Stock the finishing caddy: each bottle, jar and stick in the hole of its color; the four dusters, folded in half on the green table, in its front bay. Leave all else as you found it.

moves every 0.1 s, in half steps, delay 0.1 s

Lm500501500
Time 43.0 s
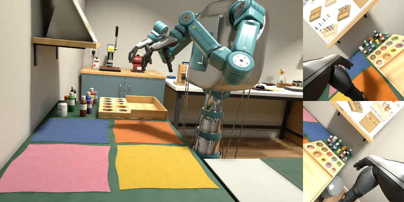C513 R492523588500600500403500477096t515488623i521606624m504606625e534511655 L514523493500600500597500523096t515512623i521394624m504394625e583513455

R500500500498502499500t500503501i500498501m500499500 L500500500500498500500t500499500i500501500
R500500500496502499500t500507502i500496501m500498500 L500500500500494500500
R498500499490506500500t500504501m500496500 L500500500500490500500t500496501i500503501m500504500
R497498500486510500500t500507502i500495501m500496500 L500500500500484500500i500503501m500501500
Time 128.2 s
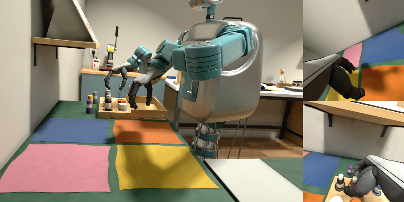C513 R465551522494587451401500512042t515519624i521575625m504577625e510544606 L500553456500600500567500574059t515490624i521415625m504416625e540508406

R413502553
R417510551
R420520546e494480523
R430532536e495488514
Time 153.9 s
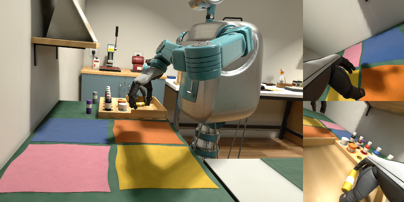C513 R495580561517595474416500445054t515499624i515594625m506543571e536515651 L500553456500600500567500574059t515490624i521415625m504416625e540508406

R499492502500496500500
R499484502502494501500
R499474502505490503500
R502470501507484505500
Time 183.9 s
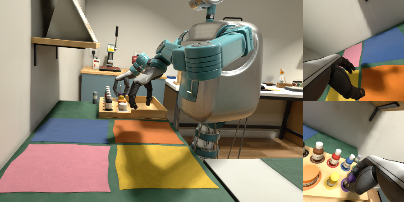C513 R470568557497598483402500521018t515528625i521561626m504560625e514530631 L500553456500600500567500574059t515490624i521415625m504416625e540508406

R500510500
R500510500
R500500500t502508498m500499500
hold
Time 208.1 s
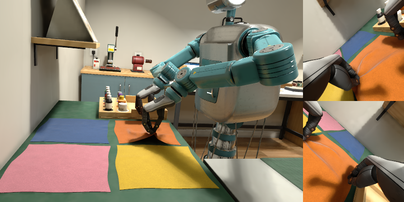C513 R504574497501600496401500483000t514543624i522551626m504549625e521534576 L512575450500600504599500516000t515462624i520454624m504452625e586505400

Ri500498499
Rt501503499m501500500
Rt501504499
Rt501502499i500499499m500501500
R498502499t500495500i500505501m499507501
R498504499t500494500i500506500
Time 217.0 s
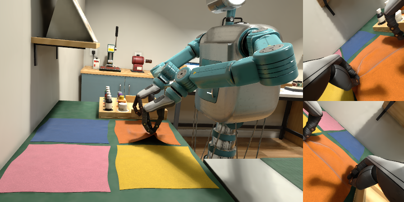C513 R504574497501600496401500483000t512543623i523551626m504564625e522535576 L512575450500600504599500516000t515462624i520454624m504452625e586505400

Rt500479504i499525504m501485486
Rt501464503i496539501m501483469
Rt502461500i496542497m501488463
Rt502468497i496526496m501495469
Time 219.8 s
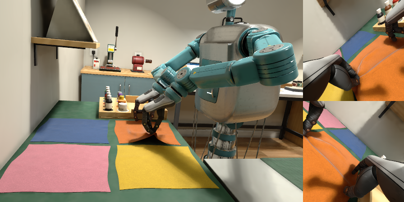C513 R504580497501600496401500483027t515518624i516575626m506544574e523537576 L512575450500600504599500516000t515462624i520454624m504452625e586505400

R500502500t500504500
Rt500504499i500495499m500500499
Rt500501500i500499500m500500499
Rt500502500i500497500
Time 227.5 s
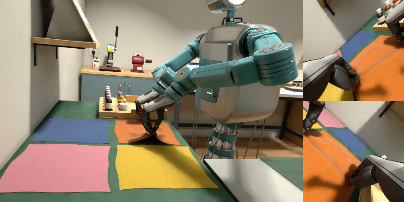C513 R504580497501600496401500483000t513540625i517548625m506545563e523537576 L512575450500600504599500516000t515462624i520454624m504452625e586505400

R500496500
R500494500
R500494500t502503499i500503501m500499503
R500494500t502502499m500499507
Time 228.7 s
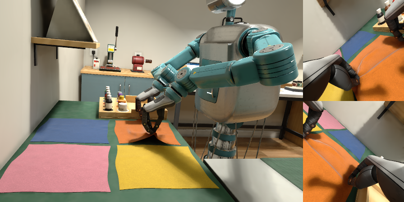C513 R504577497501600496401500483000t515541624i518552626m506544569e523536576 L512575450500600504599500516000t515462624i520454624m504452625e586505400

R500496500
R500494500
R500494500
R500496500t501504499i501496499
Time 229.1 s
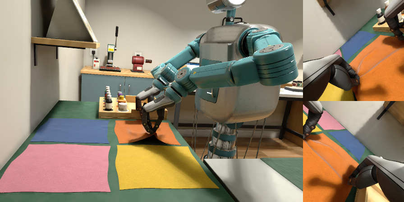C513 R504576497501600496401500483000t514541624i517552626m506544568e523536576 L512575450500600504599500516000t515462624i520454624m504452625e586505400

R500496500
R500494500t500504498
hold
hold
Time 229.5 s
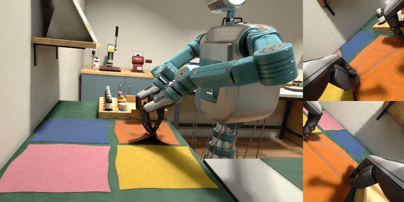C513 R504575497501600497401500483000t514541624i518552626m506544568e522536576 L512575450500600504599500516000t515462624i520454624m504452625e586505400

Rt501504499i500497499
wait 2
R500502500t501503499i501499499
R500506500t500500499i500501500m500500503
R500510500t500491500i499509501m500500505
R500512500t500494500i499506500m500500505
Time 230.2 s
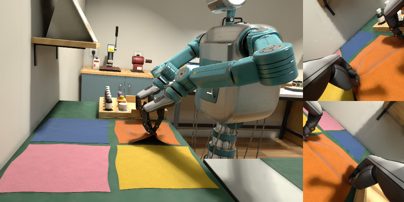C513 R504575497501600496401500483000t514541624i518553626m506544569e522536576 L512575450500600504599500516000t515462624i520454624m504452625e586505400

R500512500t500491500i498509500
R500512500t500497500i498503499
R500508500t500493500i498507500m500500501
R500506500t501497500i499503500
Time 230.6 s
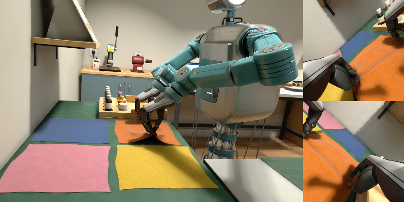C513 R504578497501600497401500483005t514532624i516561626m506544574e523537576 L512575450500600504599500516000t515462624i520454624m504452625e586505400

R500506500t500492500i499508500
R500506500t501497500i500503500
R500506500t501493500i500508500
R500506500t501498500i500503500
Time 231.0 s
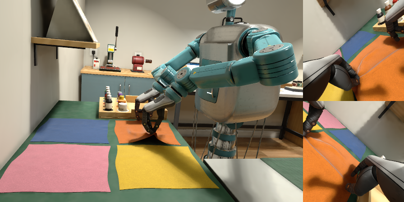C513 R504579497501600496401500483015t515526624i515568626m506544575e524537576 L512575450500600504599500516000t515462624i520454624m504452625e586505400

R500506500t500494501i500507500
R500504500t500497501i500503500
R500504500t500496500i500504500
R500506500t500498500
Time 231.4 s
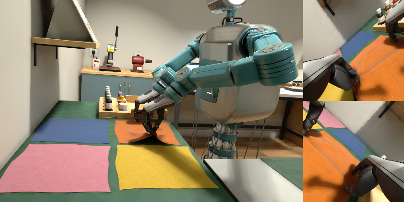C513 R504580497501600497401500483023t515521625i515574626m506544575e524538576 L512575450500600504599500516000t515462624i520454624m504452625e586505400

R500506500t500498500
R500504500
hold
Ri500499500
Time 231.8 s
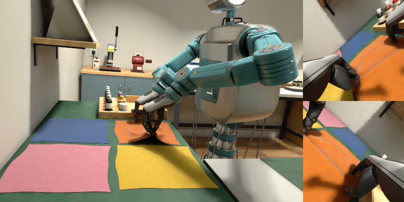C513 R504581497501600497401500483026t515518625i515576626m506544575e524538576 L512575450500600504599500516000t515462624i520454624m504452625e586505400

hold
hold
R500502500
hold
R500502500
hold
hold
R500504500
Ri499500499
R500502500
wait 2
Rt500503500i500498501
Rt500505500i500496501
hold
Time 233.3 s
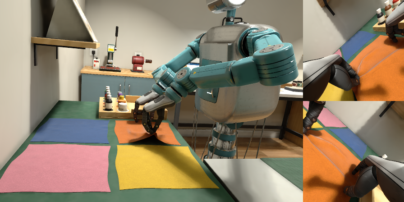C513 R504582497501600496401500483026t515518625i515575625m506544574e524538576 L512575450500600504599500516000t515462624i520454624m504452625e586505400

Rt500506500i500493500
R500504500t500505500i501492500
Rt500505499i501491499
R502504501t500506499i501491499
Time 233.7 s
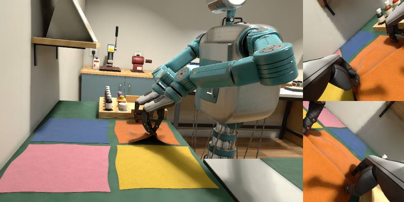C513 R503581497501600496401500483020t515523625i515572626m506544574e524538576 L512575450500600504599500516000t515462624i520454624m504452625e586505400

Ri500491499
Rt500504500
Rt500503500i501493499
Rt500503500i501493499
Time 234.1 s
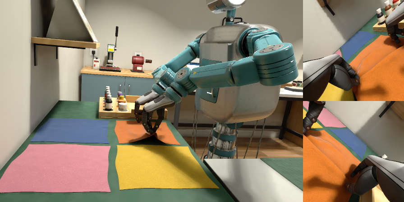C513 R503581497500600496401500483011t515528624i515564626m506544574e524538576 L512575450500600504599500516000t515462624i520454624m504452625e586505400

Rt500504500i501494500
Rt500504500i500496500
Rt500504500i501495500
Rt500506500i501494500
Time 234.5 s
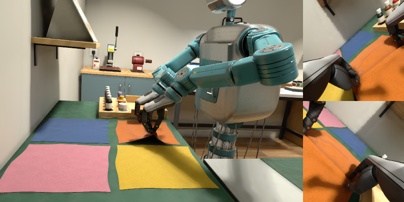C513 R504581497501600496401500483006t515530625i516559626m506544574e524538576 L512575450499600504599500516000t515462624i520454624m504452625e586505400

Ri501494500
Rt500507500i501493499
Rt500503499i501492498
R497502500t501508498i501494498
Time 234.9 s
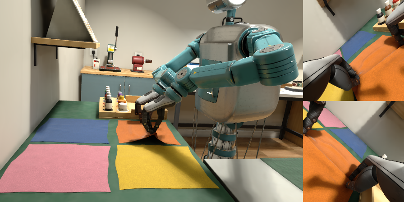C513 R504581497501600496401500483001t515532626i517553626m506544574e524538576 L512575450499600504599500516000t515462624i520454624m504452625e586505400

Rt501516495i502488496m500500497
Rt502523492i503483492
Rt502524491i503482491m500500497
Rm500500497
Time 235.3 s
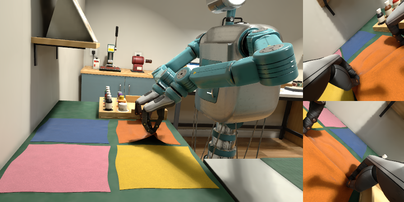C513 R504581497501600497401500483000t515534625i518548625m506544572e524538576 L512575450500600504599500516000t515462624i520454624m504452625e586505400

Rt502523492m500500497
R500502500m500500497
Rm500500497
R500504500m500500497
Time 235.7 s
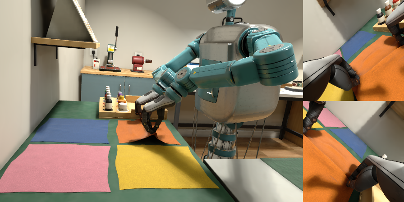C513 R504581497501600496401500483000t515535625i517549625m506544568e524538576 L512575450499600504599500516000t515462624i520454624m504452625e586505400

Rm500500497
Rm500500497
hold
Rm500501498
R500502500
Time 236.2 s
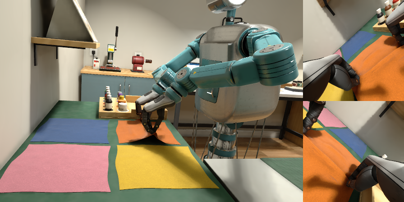C513 R504581497501600496401500483000t515535625i517549625m506544564e524538576 L512575450500600504599500516000t515462624i520454624m504452625e586505400

R500496500 L500494500
R500486500 L500490500
R500478500 L500486500
R502474501 L502486501
R502474501502500501500 L502484501
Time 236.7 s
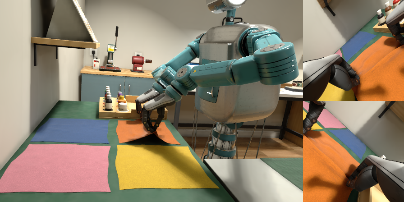C513 R504579497501600496401500483000t515535625i517549625m506545563e524537576 L512573450500600504599500516000t515462624i520454624m504452625e586505400

R502474501 L500484500
R503474500 L501484498
R503472500 L501486498
R503472500 L502486501
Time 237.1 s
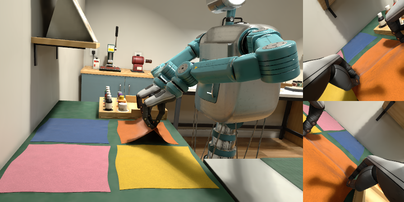C513 R504573497500600497401500483000t515535625i517549625m506545563e523536576 L513569450499600504599500516000t515462624i520454624m504452625e587503400

R502474501 L502486501
R500474500 L502484501
R501474498 L500484500
R503478500e491488496 L500486500
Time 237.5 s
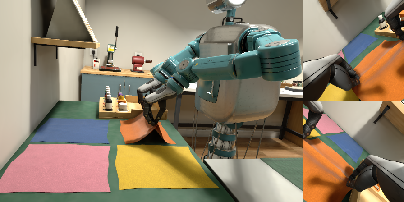C513 R505567497500600497401500483000t515535625i517549625m506545563e522534575 L513566450500600504599500516000t515462624i520454624m504452625e587502399

R502482501 L500488500
hold
hold
hold
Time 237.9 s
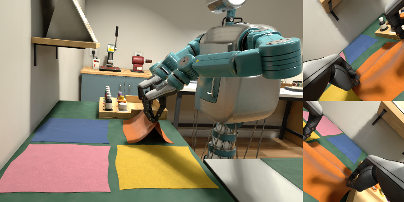C513 R505564497500600497401500483000t515535625i517549625m506545563e520532574 L513564450499600504599500516000t515462624i520454624m504452625e587501399

hold
R503492500 L503492500
R504484501 L504484501
R504476501 L506478502
R504472501 L506474502
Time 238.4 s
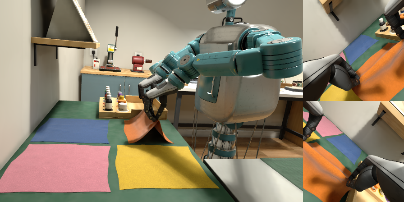C513 R505562497500600497401500483000t515535625i517549625m506545563e520532574 L513562450499600504599500516000t515462624i520454624m504452625e588501399

R506472502 L506470502
R508472503e488478496 L507470500
R507472500e480466498 L507472500
R507472500e480462498 L506472502
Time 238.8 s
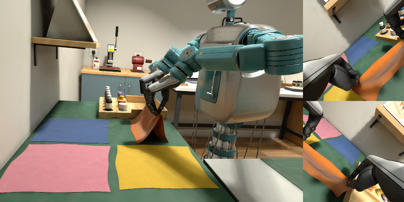C513 R507556498500600497401500483000t515535625i517549625m506545563e518529573 L515556450499600504599500516000t515462624i520454624m504452625e589498398

R506472502e482468497 L506472502
R506472502e485472497 L506472502
R504478501e490476497 L506478502
R504484501e491480499 L503484500
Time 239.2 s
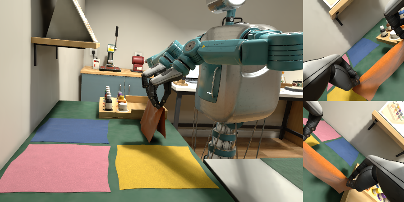C513 R508550498500600497401500483000t515535625i517549625m506545563e515522572 L516550451499600504599500516000t515462624i520454624m504452625e590496398

R502490501e494488501
Re497496500 L500498500
hold
hold
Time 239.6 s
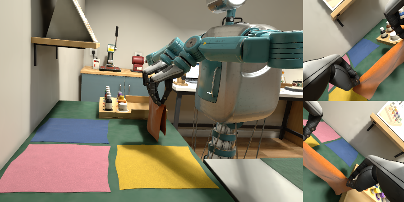C513 R509548498500600497401500483000t515535625i517549625m506545563e513519572 L517548450500600504599500516000t515462624i520454624m504452625e591495398

hold
hold
hold
hold
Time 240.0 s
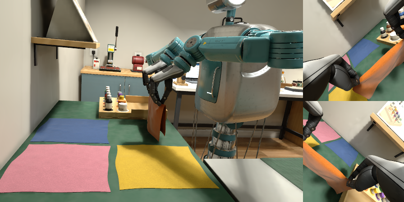C513 R508548498500600497401500483000t515535625i517549625m506545563e513519572 L517548451500600504599500516000t515462624i520454624m504452625e590495398

hold
hold
hold
hold
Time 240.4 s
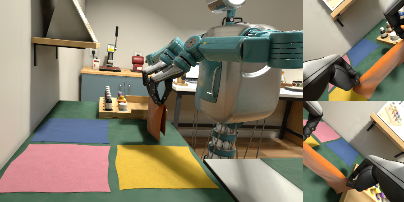C513 R508548498500600497401500483000t515535625i517549625m506545563e513519572 L517548451500600504599500516000t515462624i520454624m504452625e590495398

hold
hold
hold
hold
R494506498 L494506498
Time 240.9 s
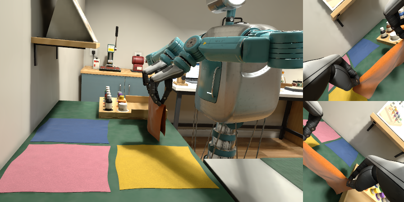C513 R508548498500600497401500483000t515535625i517549625m506545563e513519572 L517548451500600504599500516000t515462624i520454624m504452625e590495398

R487512498e493490507 L488512496
R480518498e487480511 L479518495
R476522495e487476511 L475522494
R475524494e490478510 L475524494
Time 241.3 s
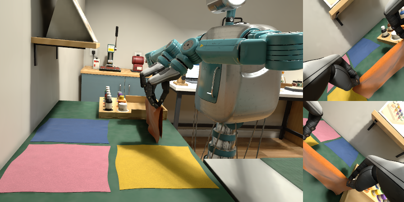C513 R505551498500600497401500483000t515535625i517549625m506545563e512517573 L513551450500600504599500516000t515462624i520454624m504452625e589496398

R472524495e494488508 L475524494
R469524495e500500507 L470526494
R466526496e501506506 L467528494
R466528496e502508504 L466528496
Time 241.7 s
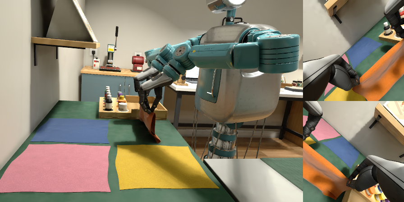C513 R499556496500600497401500483000t515535625i517549625m506545563e511515574 L507556448500600504599500516000t515462624i520454624m504452625e585498399

R467528494499500502500e502508504 L467528494
R467528494 L467526494
R469528495 L469528495
R471526496 L471526496
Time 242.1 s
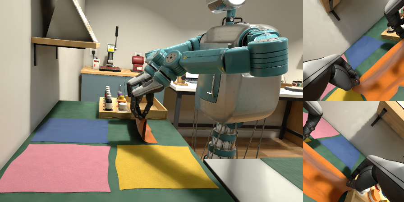C513 R492562495500600497401500483000t515535625i517549625m506545563e511516574 L500562447500600504599500516000t515462624i520454624m504452625e580501401

R473526496 L473526496
R476524495 L476524495e481504509
R479522495 L478524497
R481522496 L478520497
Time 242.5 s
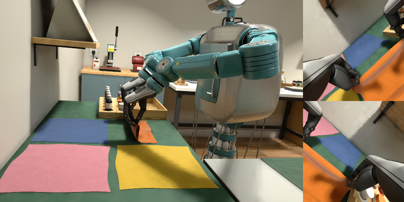C513 R486568494500600497401499483000t515535625i517549625m506545563e512518574 L495568446500600504599500516000t515462624i520454624m504452625e576503404

R481522496 L482522497
R480522498 L482522497
R480522498 L480524498
R481524496 L480524498
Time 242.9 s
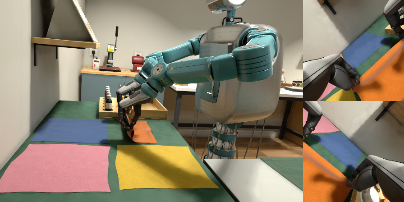C513 R482572494500600497401499483000t515535625i517549625m506545563e513519573 L491573446500600504599500516000t515462624i520454624m504452625e573505406

R481524496 L481524496
R482522497 L481522496
R482522497 L482520497
R484518498 L485518497
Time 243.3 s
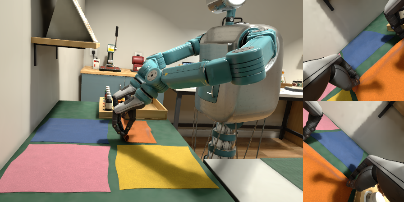C513 R478577493500600497401499483000t515535625i517549625m506545563e514521571 L486578445500600504599500516000t515462624i520454624m504452625e570508408

R487514498 L488514499
L493508500
hold
hold
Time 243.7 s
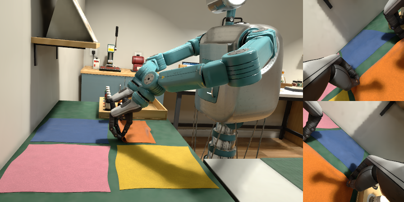C513 R476580492500600497401499483000t515535625i517549625m506545563e515522570 L484580445500600504599500516000t514462624i520454624m504452625e568509410

hold
hold
hold
R506500502 L507500500
R513502502 L513500502
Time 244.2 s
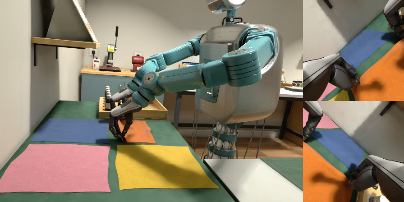C513 R476580493500600497401499483000t515535625i517549625m506545563e515522570 L484580445500600504599500516000t514462624i520455624m504452625e568510410

R518502503 L518502503
R520502502 L520504502
R518502503 L519504501
R515502503 L515502503
